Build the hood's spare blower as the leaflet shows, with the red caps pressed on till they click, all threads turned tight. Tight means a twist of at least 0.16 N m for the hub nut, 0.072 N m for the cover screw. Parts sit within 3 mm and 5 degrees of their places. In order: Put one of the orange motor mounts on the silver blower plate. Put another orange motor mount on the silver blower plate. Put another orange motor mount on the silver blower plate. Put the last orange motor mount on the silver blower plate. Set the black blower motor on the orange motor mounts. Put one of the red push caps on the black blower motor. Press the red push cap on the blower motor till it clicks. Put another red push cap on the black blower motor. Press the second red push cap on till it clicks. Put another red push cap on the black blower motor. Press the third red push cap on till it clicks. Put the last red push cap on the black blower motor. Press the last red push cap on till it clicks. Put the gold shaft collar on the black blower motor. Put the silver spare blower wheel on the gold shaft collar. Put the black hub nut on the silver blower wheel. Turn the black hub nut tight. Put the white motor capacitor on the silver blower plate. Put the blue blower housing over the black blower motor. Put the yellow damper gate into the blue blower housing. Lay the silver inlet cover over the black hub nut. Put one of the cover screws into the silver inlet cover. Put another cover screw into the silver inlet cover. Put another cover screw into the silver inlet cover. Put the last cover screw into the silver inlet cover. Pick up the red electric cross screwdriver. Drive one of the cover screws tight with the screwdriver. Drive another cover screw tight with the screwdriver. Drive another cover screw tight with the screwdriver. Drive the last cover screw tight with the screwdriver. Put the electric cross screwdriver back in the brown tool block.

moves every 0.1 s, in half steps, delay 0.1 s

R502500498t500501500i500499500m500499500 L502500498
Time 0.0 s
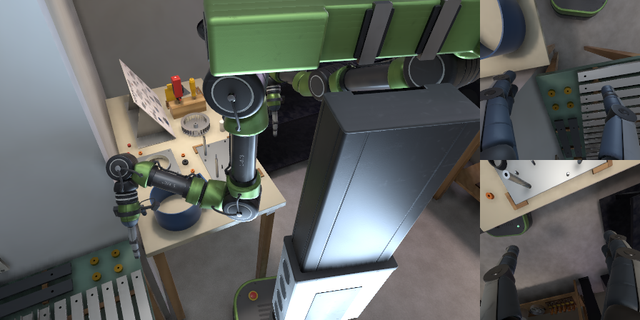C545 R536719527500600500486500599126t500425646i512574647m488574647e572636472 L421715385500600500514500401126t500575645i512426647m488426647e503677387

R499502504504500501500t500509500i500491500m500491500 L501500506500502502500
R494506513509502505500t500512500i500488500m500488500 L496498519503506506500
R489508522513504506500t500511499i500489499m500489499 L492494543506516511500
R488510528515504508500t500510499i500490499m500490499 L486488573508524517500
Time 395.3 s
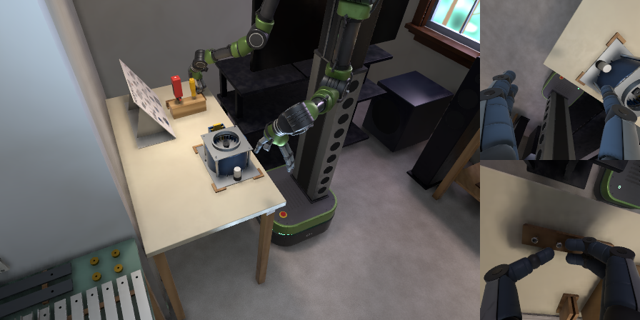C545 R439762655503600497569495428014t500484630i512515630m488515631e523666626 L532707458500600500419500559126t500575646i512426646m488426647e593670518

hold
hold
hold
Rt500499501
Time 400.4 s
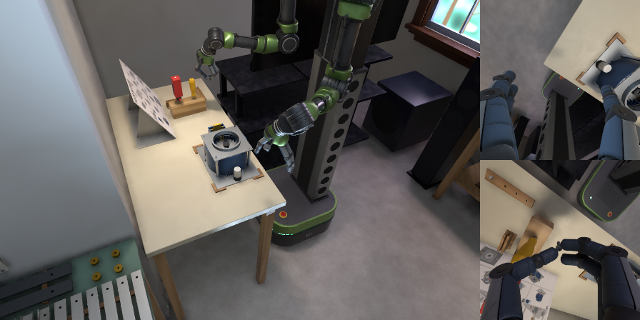C545 R461716610504600499590496457003t500489629i512510631m488507630e558669621 L532707458500600500419500559126t500575646i512426646m488426647e593670518

R567504366500468500500
R564504364498468500500
R564504364498470500500
R566504364498470498500
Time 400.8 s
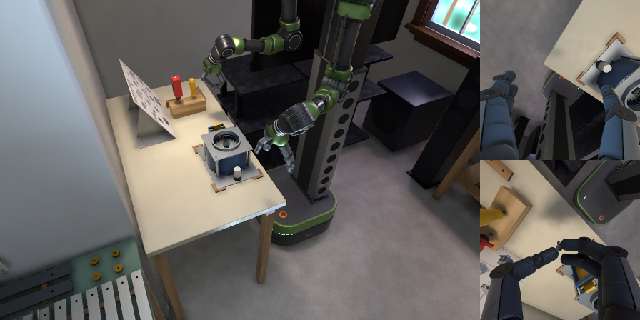C545 R470716589503600501596497473002t500489629i512510631m488507630e561668626 L532707458500600500419500559126t500575646i512426646m488426647e593670518

R566504364500470498500
R566504364500468498500
R564504362500468500500
R566504364498468498500
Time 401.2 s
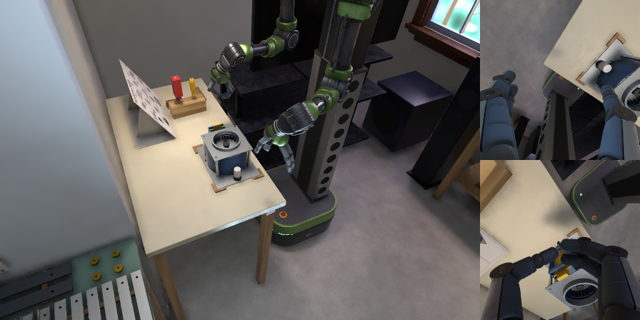C545 R481716568503600501599497489002t500489629i512510631m488507630e556669627 L532707458500600500419500559126t500575646i512426646m488426647e593670518

R566502362498468498500
R566502364500470498500
R566502364500470498500
R566504364500470500500
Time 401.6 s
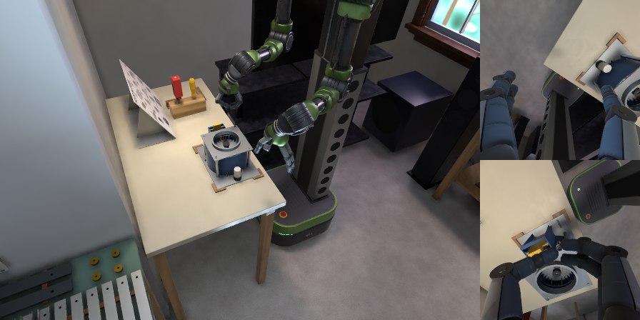C545 R491716547504600502600496506002t500489629i512510631m488507630e550670621 L532707458500600500419500559126t500575646i512426646m488426647e593670518

R566508364498468498500
R567512366498468498500
R565524368500470498500
R562534373500470498500
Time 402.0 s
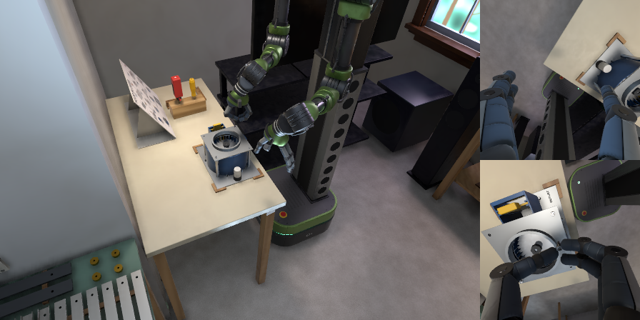C545 R501717525503600503597496523002t500489629i512510631m488507630e545669609 L532707458500600500419500559126t500575646i512426646m488426647e593670518

R555550388500474498500
R546558407498478498500
R532558439498486500500
R518550467498492500500
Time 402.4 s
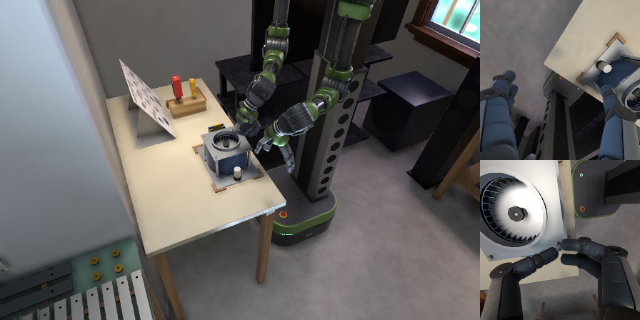C545 R510723506504600505593495537002t500489629i512510631m488507630e543666595 L532707458500600500419499559126t500575646i512426646m488426647e593670518

R509534489
hold
hold
hold
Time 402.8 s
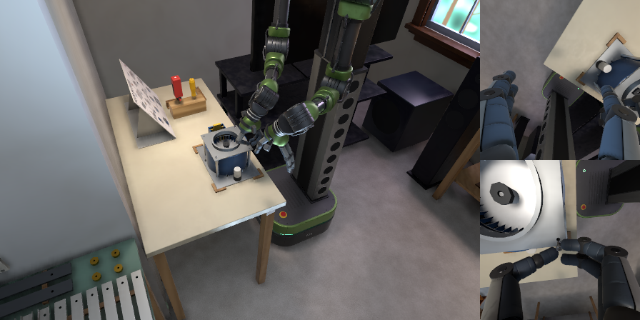C545 R512729502503600504591495540002t500489629i512510631m488507630e543665591 L532707458500600500419499559126t500575646i512426646m488426647e593670518

hold
hold
R500506502
R500508500
R500508500
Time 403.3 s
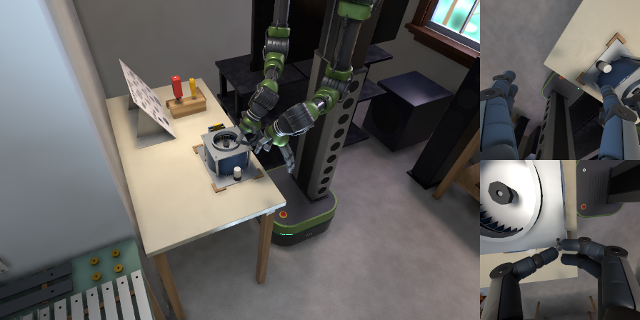C545 R512730502503600504591495540002t500489629i512510631m488507630e543665591 L532707458500600500419499559126t500575646i512426646m488426647e593670518

hold
hold
hold
R502502502
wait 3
R500506502500500498500
R500510502
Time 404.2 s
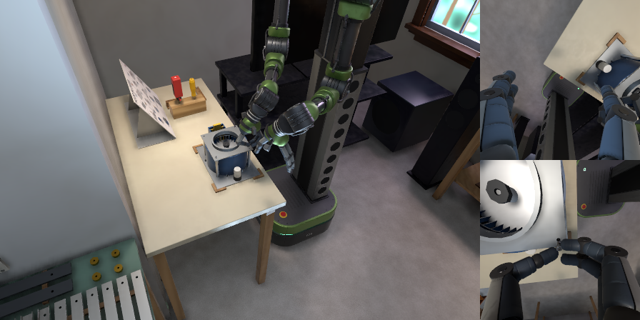C545 R512731501503600504591495540002t500489629i512510631m488507630e543665591 L532707458500600500419499559126t500575646i512426646m488426647e593670518

R500512502
R502514502
R502512502
R503512504
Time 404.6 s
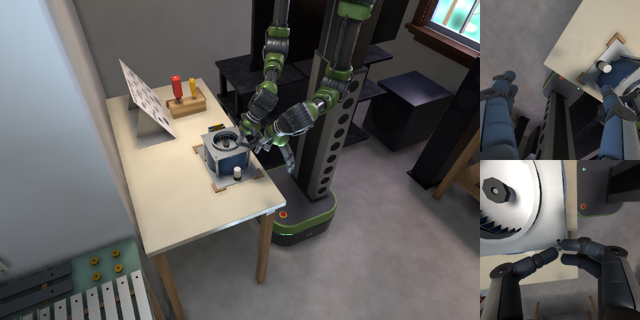C545 R512732501504600504591494540002t500489629i512510631m488507630e543665590 L532707458500600500419499559126t500575646i512426646m488426647e593670518

R503510504
hold
R501508504
R501508504
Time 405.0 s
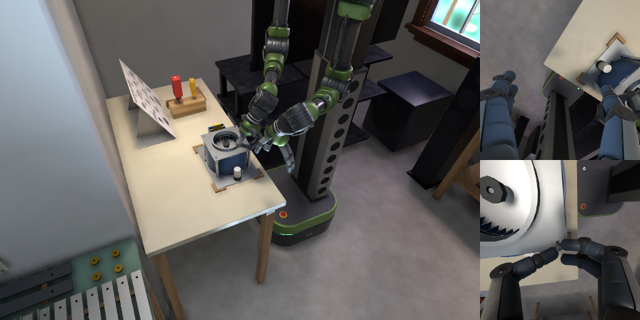C545 R512734501504600504591494540002t500489629i512510631m488507630e543665590 L532707458500600500419499559126t500575646i512426646m488426647e593670518

R501510504
R500510502
hold
hold
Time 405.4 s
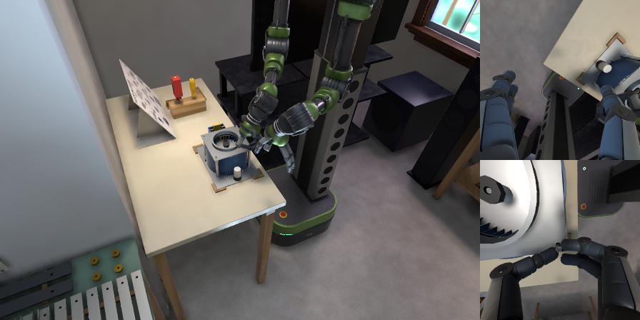C545 R512735501504600504591494540002t500489629i512510631m488507630e543665590 L532707458500600500419499559126t500575646i512426646m488426647e593670518

hold
hold
R500496502
R500490502
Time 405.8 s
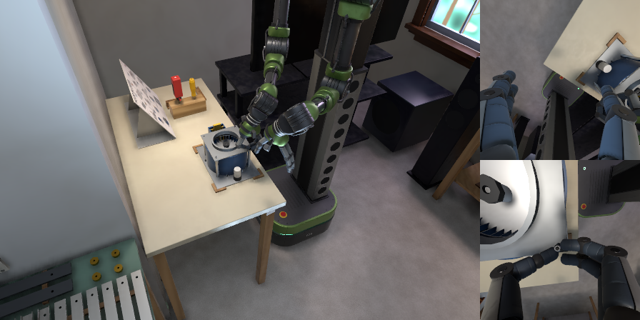C545 R512735501504600504591494540002t500489629i512509631m488507630e543665590 L532707458500600500419499559126t500575646i512426646m488426647e593670518

R500484502
R500480502
R502480502
R502482502
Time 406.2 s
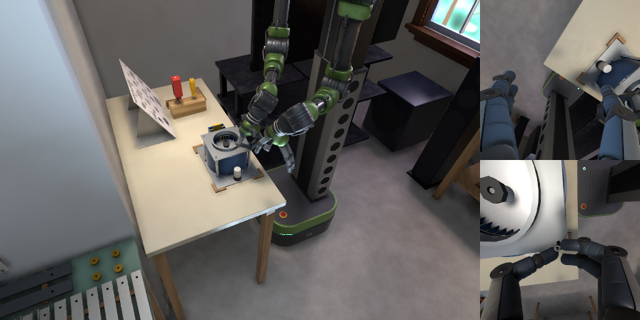C545 R512733501504600504591494540002t500489629i512509631m488507630e543665590 L532707458500600500419499559126t500575646i512426646m488426647e593670518

hold
hold
hold
R500500502
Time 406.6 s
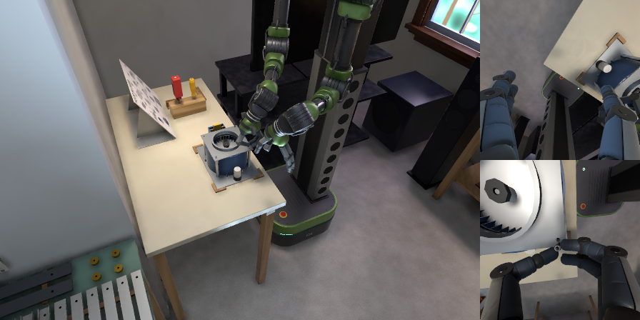C545 R512731501504600504591494540002t500489629i512509631m488507630e543665590 L532707458500600500419499559126t500575646i512426646m488426647e593670518

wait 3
R500502502501500504500
R500506502503500508500
R502510502508500515500
R502514502511500523500
R504516499514500528500
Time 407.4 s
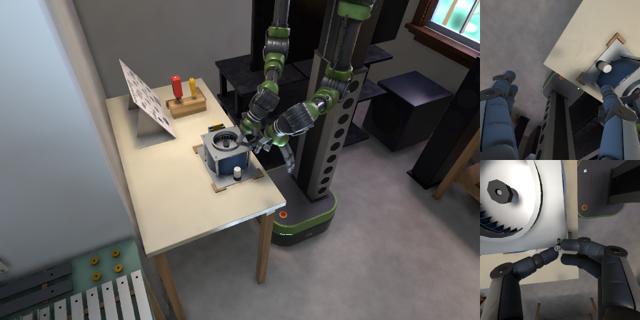C545 R512731501501600505592497540002t500489629i512509631m488507630e543665590 L532707458500600500419499559126t500575646i512426646m488426647e593670518

R502516500514500530500
R502514500514500526500
R502512502511500519500
R502510502506500511500
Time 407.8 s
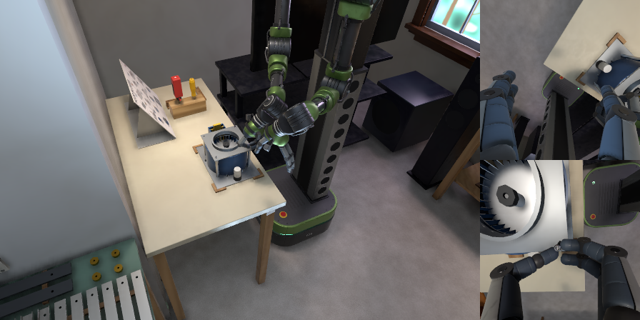C545 R512734501486598513591507540002t500489629i512509631m488507630e545663585 L532707458500600500419499559126t500575646i512426646m488426647e593670518

R501510504
hold
hold
hold
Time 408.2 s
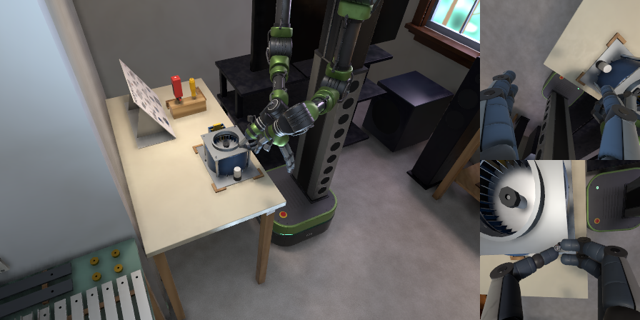C545 R512735501481597516591511541002t500489629i512509631m488507630e545662583 L532707458500600500419499559126t500575646i512426646m488426647e593670518

hold
hold
hold
Ri500499500
Rt500498500i500502500m500502500
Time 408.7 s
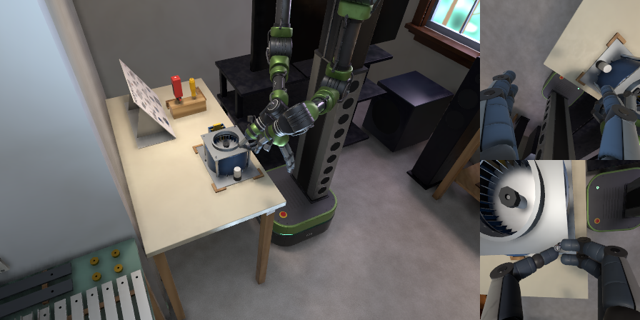C545 R512735501481597516591511541002t500489629i512509631m488507630e545662583 L532707458500600500419499559126t500575646i512426646m488426647e593670518

Rt500497500i500503500m500503500
Rt500495500i500505500m500505500
Ri500505500m500506500
Rm500505501
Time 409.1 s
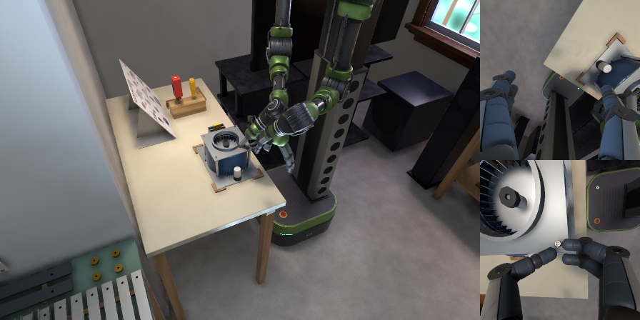C545 R512735501481597516591511541008t500486629i512512631m488510630e545662583 L532707458500600500419499559126t500575646i512426646m488426647e593670518

hold
hold
hold
R502488502
R502474502
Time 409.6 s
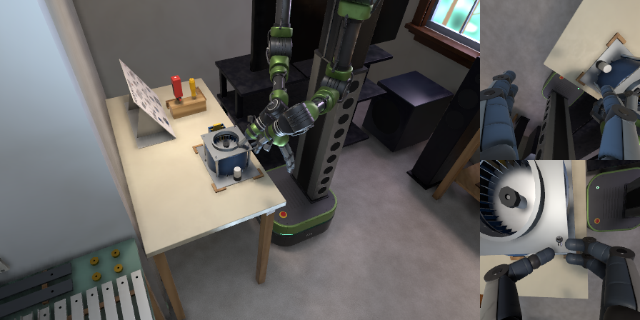C545 R512735501481597516591511541014t500484629i512515631m488515631e545662583 L532707458500600500419499559126t500575646i512426646m488426647e593670518

R501454504497504496500
R499442508493508491500
R497444510485514482500
R496456513480520474500
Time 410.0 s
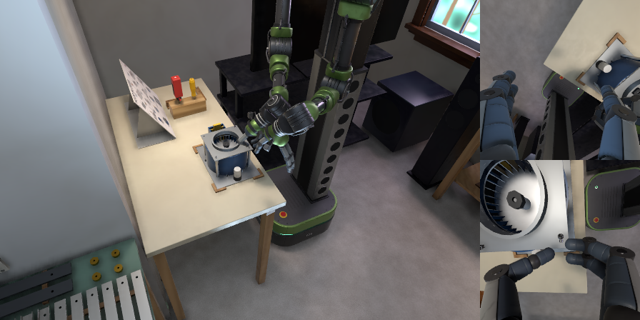C545 R512729501483597515592510539014t500484629i512515631m488515631e545663585 L532707458499600500419499559126t500575646i512426646m488426647e593670518

R494476515478524471500
R494494515480524470500
R495514511485518478500
R499528508492512485500
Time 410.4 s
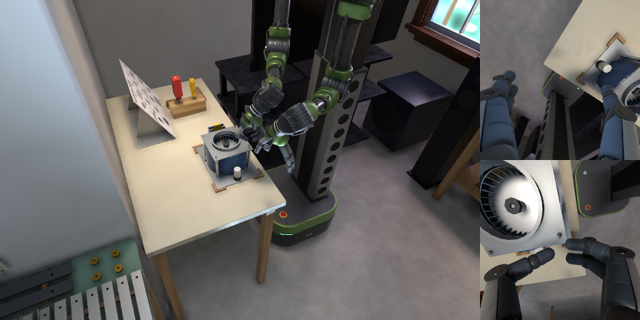C545 R511724503498600505596500528014t500484629i512515631m488515631e544665590 L532707458500600500419499559126t500575646i512426646m488426647e593670518

R501526504
hold
hold
hold
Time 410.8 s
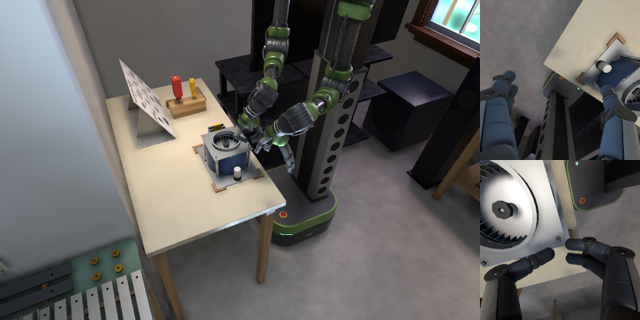C545 R511727503505600501597495523014t500484629i512515631m488515631e543665591 L532707458500600500419499559126t500575646i512426646m488426647e593670518

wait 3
R501502504
hold
hold
R501512504
R501524504
R501534504
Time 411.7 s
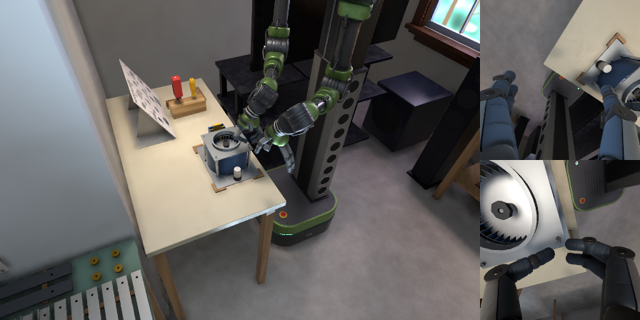C545 R511728504505600501597495523014t500484629i512515631m488515631e543665591 L532707458500600500419499559126t500575646i512426646m488426647e593670518

R500538502
R500536502
R500530502
R500520502
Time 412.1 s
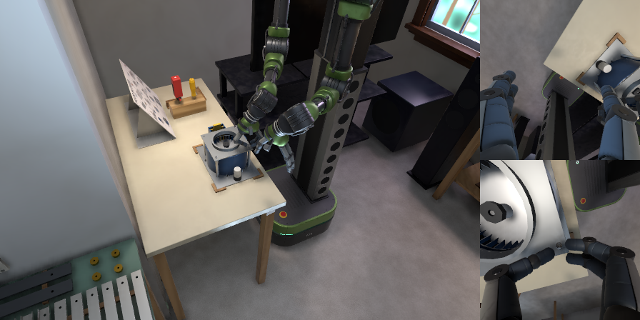C545 R511734504505600502597494523014t500484629i512515631m488515631e543665591 L532707458500600500419499559126t500575646i512426646m488426647e593670518

hold
hold
Rt500499501
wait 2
Rt500504501i500495500m500495500
hold
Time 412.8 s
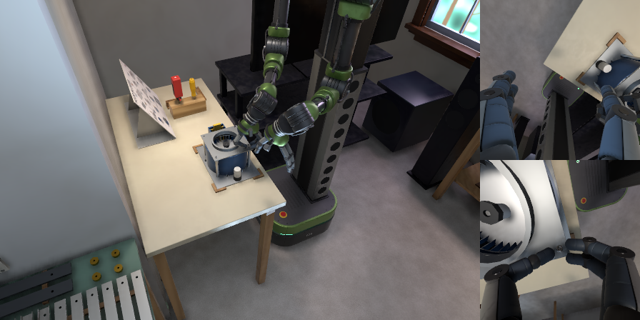C545 R511735504505600501597495523014t500484629i512515631m488515631e543665590 L532707458500600500419499559126t500575646i512426646m488426647e593670518

Rt500505500i500495500m500495500
Rt500505500i500495500m500495500
Rt500505500i500495500m500495500
Rt500499500i500500499m500495500
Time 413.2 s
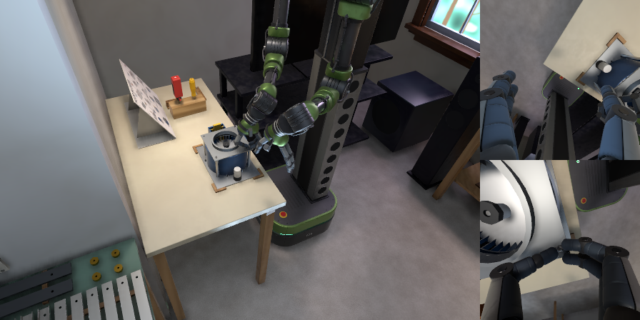C545 R511735504505600501597495523003t500490629i512510631m488509631e543665590 L532707458500600500419499559126t500575646i512426646m488426647e593670518

Rt500500499i500498498m500500499
hold
R501502504i500498499
R499498506
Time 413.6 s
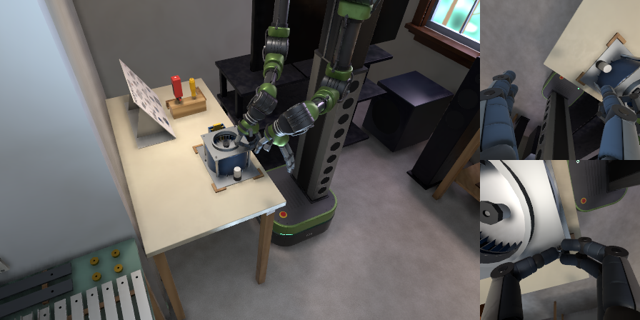C545 R511735504505600501597495523002t500490629i512510631m488507630e543665590 L532707458499600500419499559126t500575646i512426646m488426647e593670518

R499492508
R499484508
R499480508
R501478506
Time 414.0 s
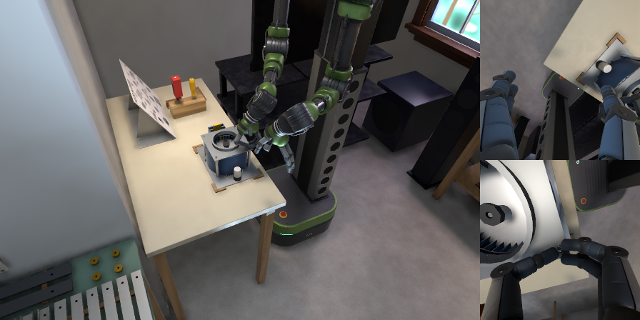C545 R511734504505600501597495523002t500490629i512510631m488508630e543665591 L532707458500600500419499559126t500575646i512426646m488426647e593670518

R501482504
hold
hold
hold
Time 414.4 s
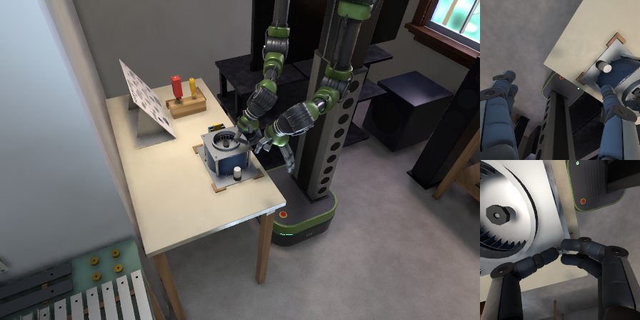C545 R511731505505600501597495523002t500490629i512510631m488508630e543665592 L532707458500600500419499559126t500575646i512426646m488426647e593670518

R500500502
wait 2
R502490502
R500478502
R499464504
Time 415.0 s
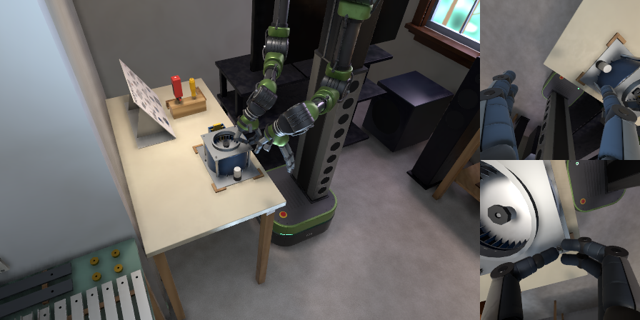C545 R511730505505600501597495523002t500490629i512510631m488508630e543665592 L532707458500600500419499559126t500575646i512426646m488426647e593670518

R489454508498502500500
R468462518500506500500
R443474530500512500500
R415492544500516502500
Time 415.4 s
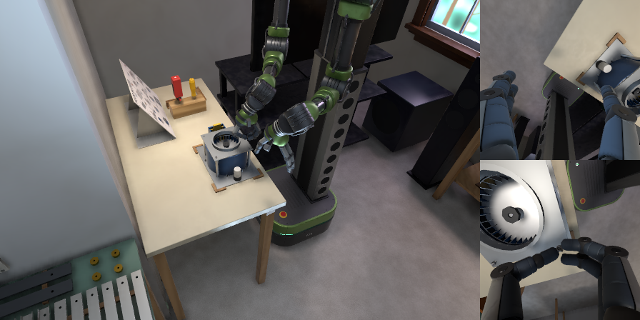C545 R508724506505600501598495521002t500490629i512510631m488508630e543666593 L532707458499600500419499559126t500575646i512426646m488426647e593670518

R396502552500520502500
R382508556500522502500
R379510559500524500500
R379510559500524500500
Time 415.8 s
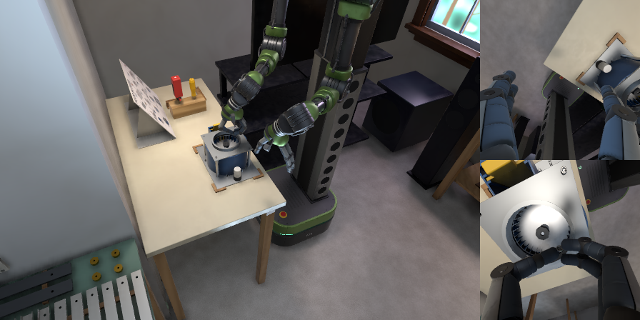C545 R492724513505600501599495511002t500490629i512510631m488508630e540666595 L532707458499600500419499559126t500575646i512426646m488426647e593670518

R379510559500524500500
R381510560500524502500
R383512558500522502500
R398522550500520502500
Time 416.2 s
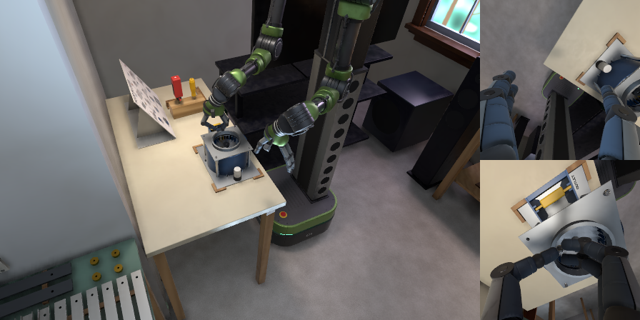C545 R473725522506600500600494498002t500490629i512510631m488508630e534665595 L532707458499600500419499559126t500575646i512426646m488426647e593670518

R419534541500516502500
R449540527
R474538516
R491528507
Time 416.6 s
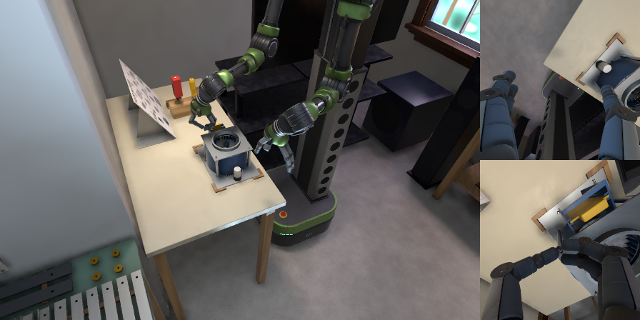C545 R460730528505600500599495489002t500490629i512510631m488508630e529664594 L532707458500600500419499559126t500575646i512426646m488426647e593670518

R499516504
hold
R502502502498500500500
hold
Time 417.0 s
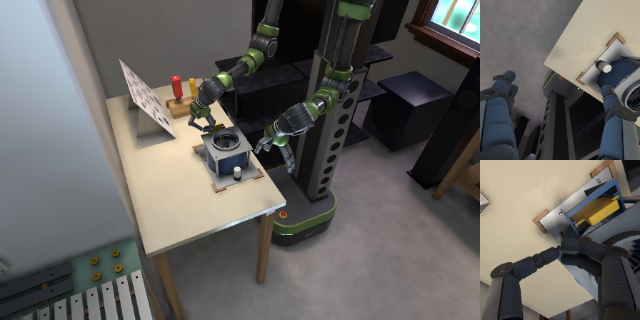C545 R459733528505600500599495489002t500490629i512510631m488508630e528664593 L532707458499600500419499559126t500575646i512426646m488426647e593670518

hold
hold
R500508502
R500514502
R500518502
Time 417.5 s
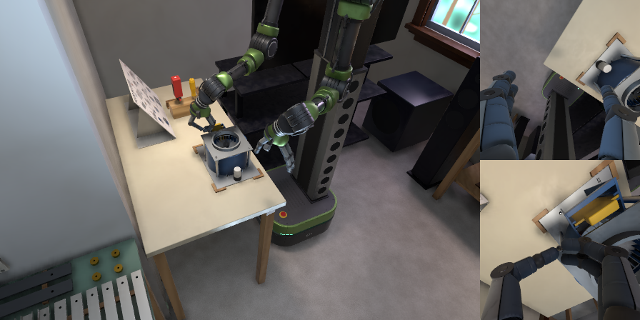C545 R459733528505600499599495489002t500490629i512510631m488508630e528664594 L532707458500600500419499559126t500575646i512426646m488426647e593670518

R500516502
R500512502
hold
R502504498
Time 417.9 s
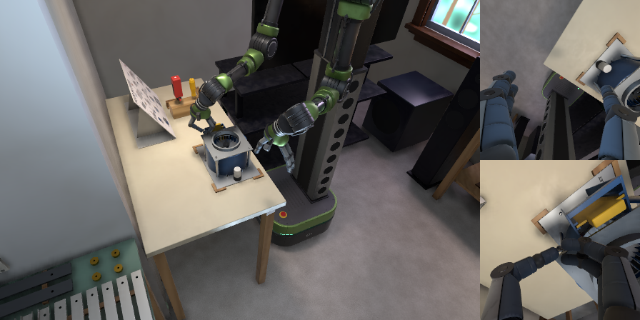C545 R459735528505600499599495489002t500490629i512510631m488508630e528663593 L532707458500600500419499559126t500575646i512426646m488426647e593670518

R503502496500500500500
R503500494
R503500494
R503500494
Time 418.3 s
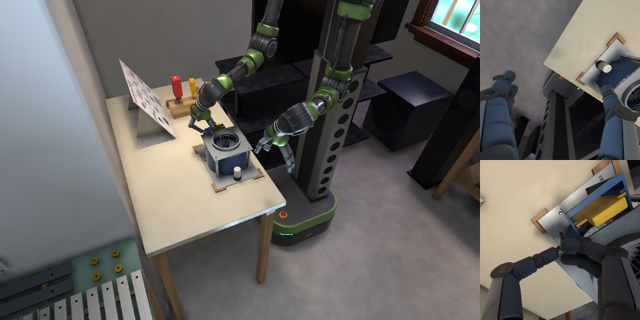C545 R460735528505600499599495489002t500490629i512510631m488508630e527663593 L532707458500600500419499559126t500575646i512426646m488426647e593670518

R505502493
R505502493
R505500495
R505500495
